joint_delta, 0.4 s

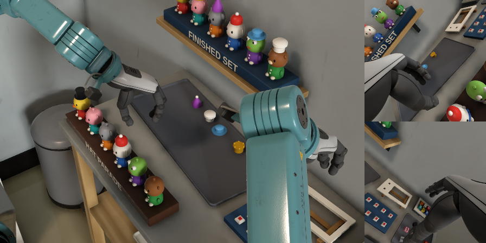R joints 94 54 -59 107 65 -91 46, 569 -274 250, 0 0 -100, 100 0 0, 96, tips 15 -12 123, 21 106 124, 4 106 125. L joints 110 42 -98 124 57 -72 75, 502 111 141, 0 0 -100, -97 24 1, 38, tips 15 -20 124, 24 -73 125, 6 -73 126. Torso joints 218. Base. Camera 120 -591 832, 43 61 -66, 82 -57 0

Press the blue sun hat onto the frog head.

R505500503500503496500500 L462420481278501595412499t500500500i500500500m500500500 T497 B500500500
